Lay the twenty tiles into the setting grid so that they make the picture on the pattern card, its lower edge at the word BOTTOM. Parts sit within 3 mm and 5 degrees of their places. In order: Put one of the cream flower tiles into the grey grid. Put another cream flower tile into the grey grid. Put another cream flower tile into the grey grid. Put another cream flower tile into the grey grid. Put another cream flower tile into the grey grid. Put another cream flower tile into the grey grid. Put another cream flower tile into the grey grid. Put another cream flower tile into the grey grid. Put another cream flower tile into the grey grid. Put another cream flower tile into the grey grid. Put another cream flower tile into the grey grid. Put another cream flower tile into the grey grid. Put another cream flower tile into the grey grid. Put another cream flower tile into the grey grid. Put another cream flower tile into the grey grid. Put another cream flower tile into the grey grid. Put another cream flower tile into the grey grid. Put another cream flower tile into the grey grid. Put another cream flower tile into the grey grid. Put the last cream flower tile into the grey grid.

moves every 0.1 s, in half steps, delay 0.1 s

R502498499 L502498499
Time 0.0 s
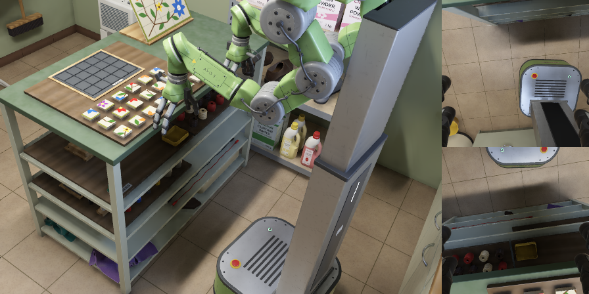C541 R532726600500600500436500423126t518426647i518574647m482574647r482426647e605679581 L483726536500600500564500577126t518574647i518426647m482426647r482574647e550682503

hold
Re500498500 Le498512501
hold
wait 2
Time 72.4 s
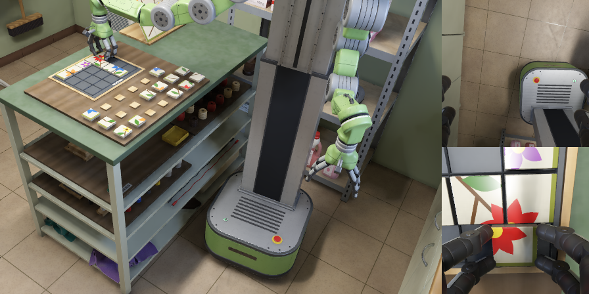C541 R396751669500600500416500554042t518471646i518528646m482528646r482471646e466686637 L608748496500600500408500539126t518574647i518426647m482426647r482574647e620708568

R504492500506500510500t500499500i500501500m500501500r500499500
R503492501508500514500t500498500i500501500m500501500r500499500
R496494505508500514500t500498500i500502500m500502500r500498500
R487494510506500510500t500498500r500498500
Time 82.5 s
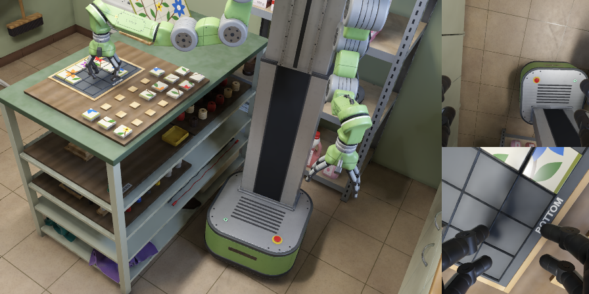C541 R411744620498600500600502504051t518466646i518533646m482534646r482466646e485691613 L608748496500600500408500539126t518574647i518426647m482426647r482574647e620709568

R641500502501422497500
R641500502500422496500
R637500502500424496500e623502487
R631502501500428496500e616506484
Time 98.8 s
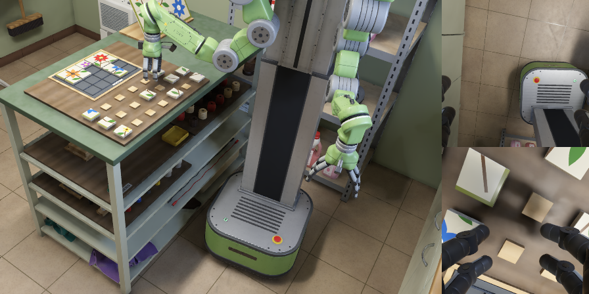C541 R454744627499600500503500400051t518467646i518533646m482534646r482466646e525708609 L608748496500600500408500539126t518574647i518426647m482426647r482574647e620709568

R568502450499412498500
R564500452497416499500
R559500455499422498500
R546506468499442498500e556470504 Le500502500
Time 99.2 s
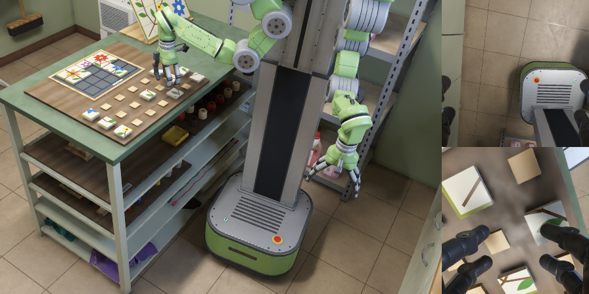C541 R469744616499600500563501422051t518467646i518533646m482534646r482466646e542704607 L609748496500600500408500539126t518574647i518426647m482426647r482574647e620709568

R528512481499464498500
R513510490499482498500
R503504498
hold
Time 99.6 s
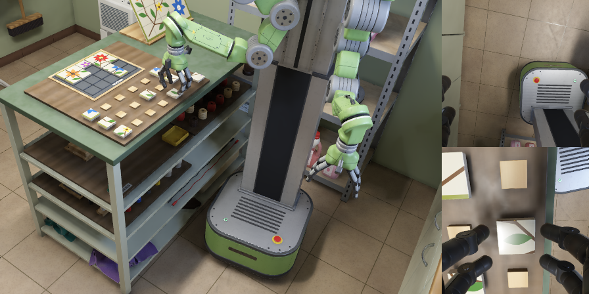C541 R476746610500600500584500446051t518467646i518533646m482534646r482466646e550700608 L609748496500600500408500539126t518574647i518426647m482426647r482574647e620709568

hold
R501518502
R502534499499500503500
R502530499
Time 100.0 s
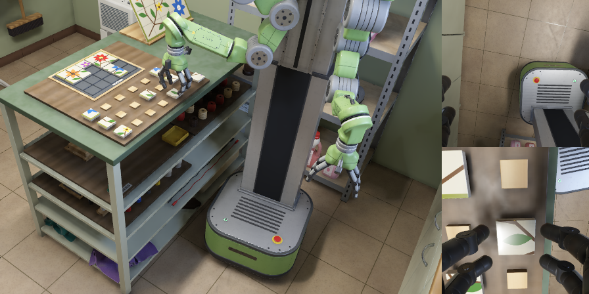C541 R476747610500600500584500446051t518467646i518533646m482534646r482466646e550701607 L609748496500600500408500539126t518574647i518426647m482426647r482574647e620709568

R501516502t500502500i500497500m500497500r500502500
Rt500505500i500495500m500495500r500505500
R498502501
Rt500505500i500495500m500495500r500505500
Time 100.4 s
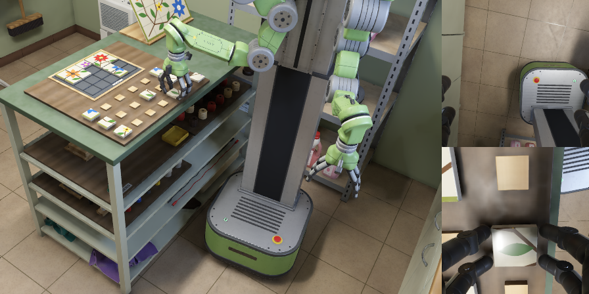C541 R476752610499600500584501446047t518469646i518531647m482532646r482468646e552703607 L609748496500600500408500539126t518574647i518426647m482426647r482574647e620709568

Rt500502500
Rt500508498i500487497m500487497r500512497
Rt500515496i500478494m500479494r500521494
R501498502t500517495i500476492m500476493r500524493
R501482502m500477493r500523493
R497466502
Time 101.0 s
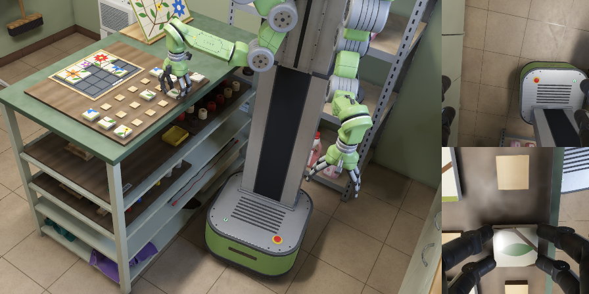C541 R476751610499600500584501446041t518471646i518529646m482529646r482471646e552703607 L609748496500600500408500539126t518574647i518426647m482426647r482574647e620709568

R481462504
R460470508
R424484513
R395494519
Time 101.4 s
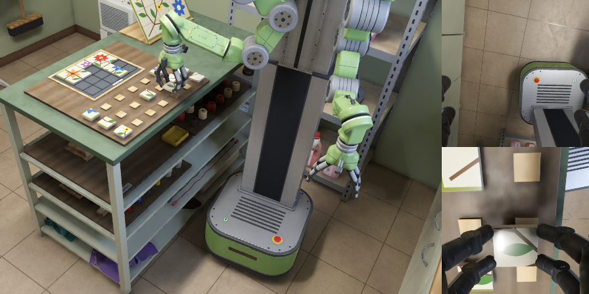C541 R470744611499600500584501446041t518471646i518529646m482529646r482471646e547701607 L609748496500600500408500539126t518574647i518426647m482426647r482574647e620709568

R375498521
R367498524
R366498525
R366498525
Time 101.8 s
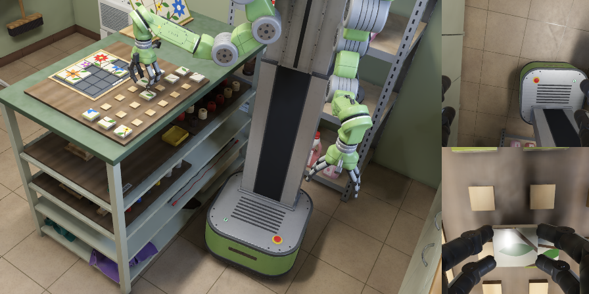C541 R443744616501600500584499446041t518471646i518529646m482529646r482471646e520701609 L608748496500600500408500539126t518574647i518426647m482426647r482574647e620709568

R367496524
R367496524
R373496522
R384498521500502504500
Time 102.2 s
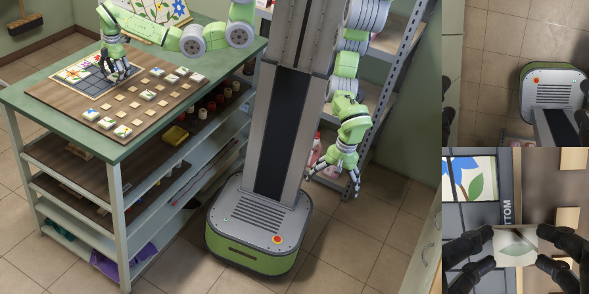C541 R414744621501600500584499446041t518471646i518529646m482529646r482471646e492697612 L608748496500600500408500539126t518574647i518426647m482426647r482574647e620709568

R414506517
R446512511
R475510506
hold
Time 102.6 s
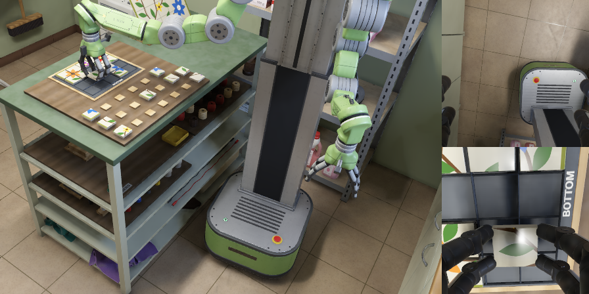C541 R397746624501600500584499446041t518471646i518529646m482529646r482471646e474691615 L608748496500600500408500539126t518574647i518426647m482426647r482574647e620709568

hold
hold
R501514502
R501528502501498502500
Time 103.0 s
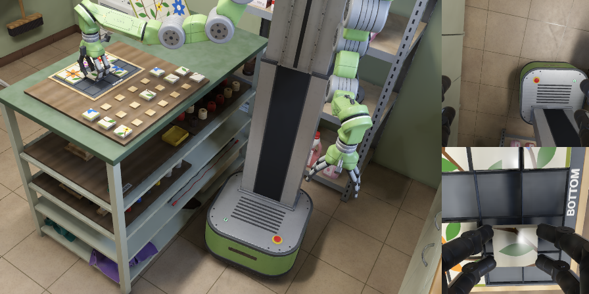C541 R397747624499600500584501446041t518471646i518529646m482529646r482471646e474691615 L608748496500600500408500539126t518574647i518426647m482426647r482574647e620709568

R503522501
R503508501t500512496i500482495m500483495r500517495
R504498500501500502500t500504499i500494499m500494499r500506499
R504492500503500505500t500499500i500501500m500501500r500499500
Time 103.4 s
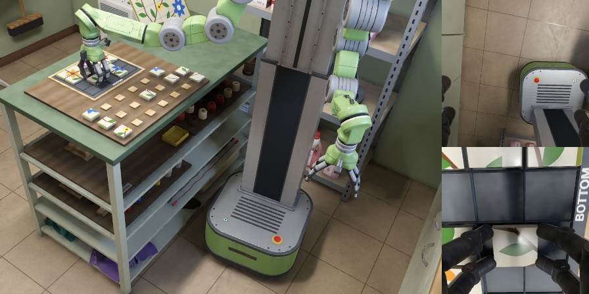C541 R397751624499600500584501446041t518471646i518529646m482529646r482471646e474693615 L608748496500600500408500539126t518574647i518426647m482426647r482574647e620709568

R504492500506500510500t500499500i500501500m500501500r500499500
R503492501509500515500t500498500i500501500m500502500r500499500
R494492506508500514500t500498500i500502500m500502500r500498500
R487494510505500509500t500497500i500503500m500503500r500497500
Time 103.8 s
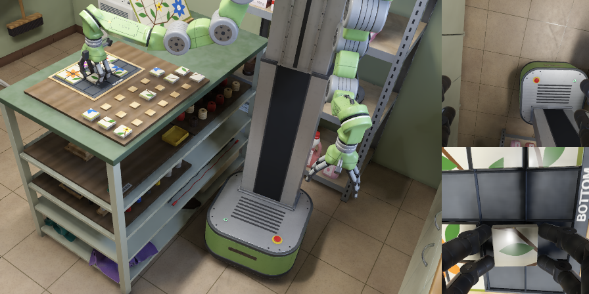C541 R397750624491599506584511447046t518469646i518531647m482531647r482469646e478696613 L608748496500600500408500539126t518574647i518426647m482426647r482574647e620709568

R484496512503500505500
R487500513
R493500509
hold
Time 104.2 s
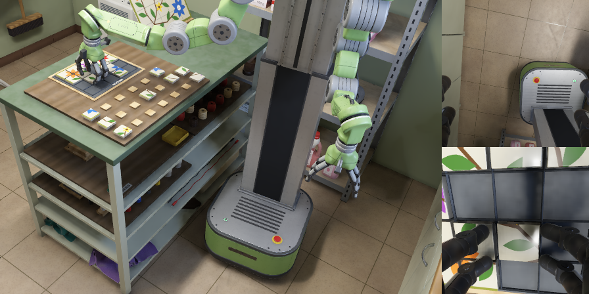C541 R393750626488599508584514447051t518466646i518533647m482534646r482467646e477696613 L608748496500600500408500539126t518574647i518426647m482426647r482574647e620709568

R503498501
hold
R504494500499500498500
R515478493492500486500
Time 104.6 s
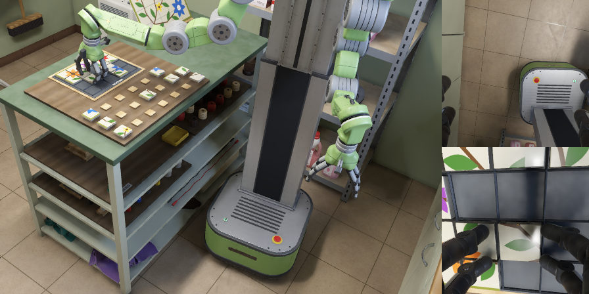C541 R393749626488599507584514447051t518466646i518534647m482534646r482466646e477696614 L608748496500600500408500539126t518574647i518426647m482426647r482574647e620709568

R528464488487502478500
R536470497490502483500
R546486510
R571494525
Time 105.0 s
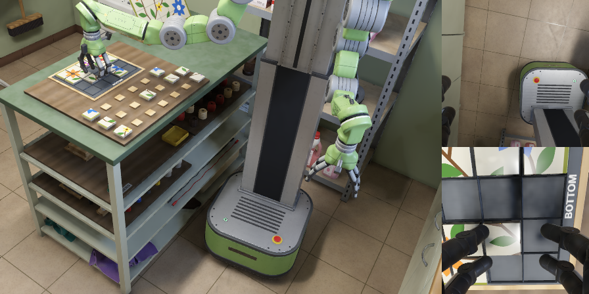C541 R399745625499600501584501446052t518466646i518534647m482534646r482466646e475691615 L608748496500600500408500539126t518574647i518426647m482426647r482574647e620709568

R599496536
R616498545
R621500546
R623500545
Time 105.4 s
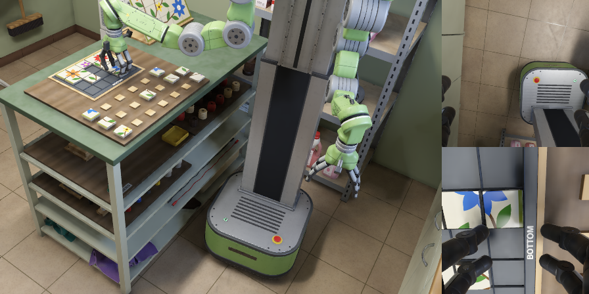C541 R420744633498600501584502446052t518466646i518534647m482534646r482466646e492697616 L608748496500600500408500539126t518574647i518426647m482426647r482574647e620709568

R621500546
R617500547
R608502540500498496500
R583506529
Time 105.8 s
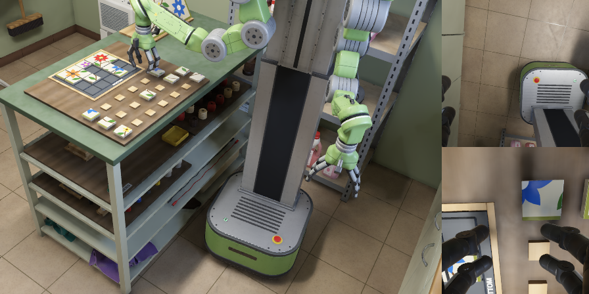C541 R445744642498600500584502446052t518466646i518534647m482534646r482466646e513701614 L608748496500600500408500539126t518574647i518426647m482426647r482574647e620709568

R554510519
R525508511
R508504505
R501502502500500500500
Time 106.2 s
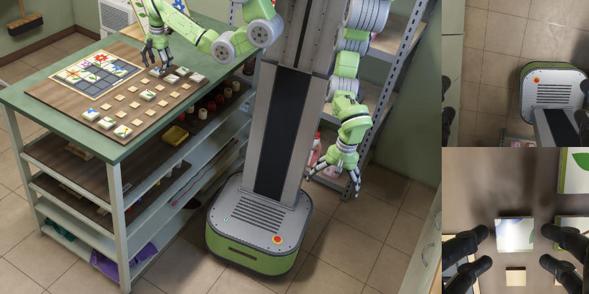C541 R455745645499600500584501446052t518466646i518534647m482534646r482466646e522701612 L609748496500600500408500539126t518574647i518426647m482426647r482574647e620709568

hold
hold
hold
hold
R501518502
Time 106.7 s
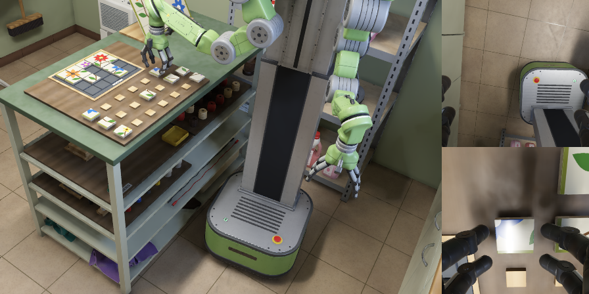C541 R455746645499600500584501446052t518466646i518534647m482534646r482466646e522701612 L608748496500600500408500539126t518574647i518426647m482426647r482574647e620709568

R501534502499500498500
R501530502
R501516502t500503500i500497500m500497500r500502500
R501506502t500505500i500495500m500495500r500505500
